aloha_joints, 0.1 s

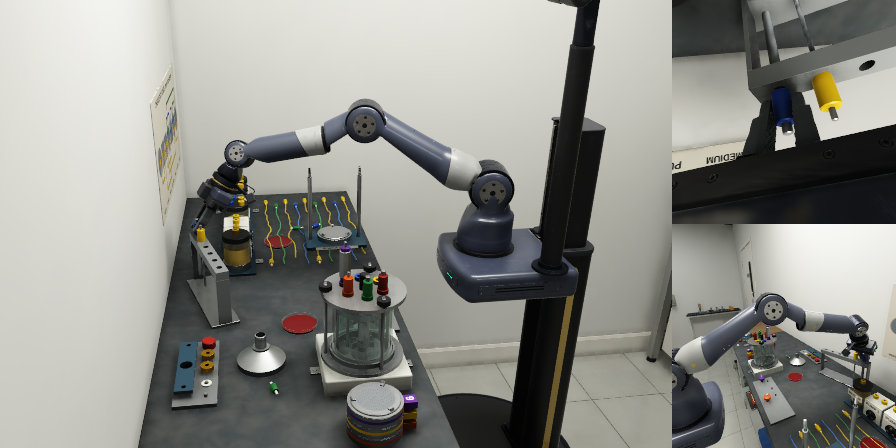R joints 11 68 33 21 49 -38, 821 -88 1023, 55 17 -82, -30 96 0, 19. Torso joints 582. Base. Camera 673 1534 1713, -12 -91 -39, -99 13 0
[0.194, 1.183, 0.584, 0.369, 0.855, -0.664, 0.17, 0.582, 0.000, 0.000, 0.000]

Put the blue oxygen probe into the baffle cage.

[0.195, 1.152, 0.558, 0.353, 0.906, -0.639, 0.10, 0.582, 0.000, 0.000, 0.000]
